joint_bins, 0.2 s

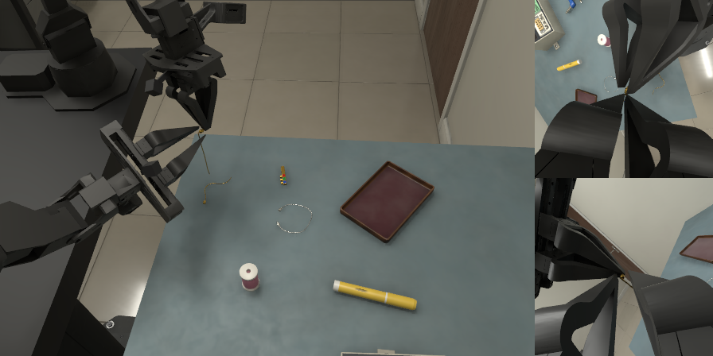R joints 66 38 85 33 -39 -175, 400 118 204, 70 72 2, 61 -58 -54, 13. L joints 44 13 82 -1 68 90, 416 138 217, 23 -19 -95, -68 67 -30, 2. Camera 556 -312 633, -9 63 -77, 100 6 -7

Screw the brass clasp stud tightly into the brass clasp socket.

128 128 128 128 127 127 53 129 128 128 128 128 128 0
